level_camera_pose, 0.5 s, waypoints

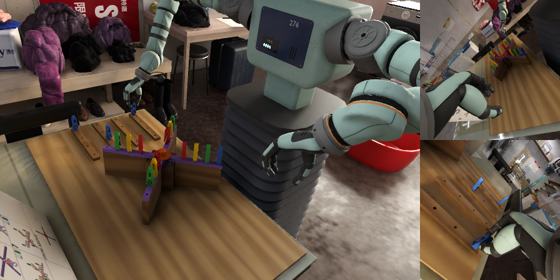R -261 631 1163, 0 100 0, -79 0 -61, 7, tips 13 24 104, 13 51 105, 5 37 62. L 174 362 447, 0 100 1, 85 0 -53, 31, tips 12 -18 104, 18 -61 105, 4 -62 105. Base. Camera 703, 5 55 83, 100 -9 0
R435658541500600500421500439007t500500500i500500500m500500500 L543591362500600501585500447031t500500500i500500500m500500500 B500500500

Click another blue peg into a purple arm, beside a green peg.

R435653540500600500422500438000t501510498i502491498m500500495 L543591362500600500586500448031i500501500
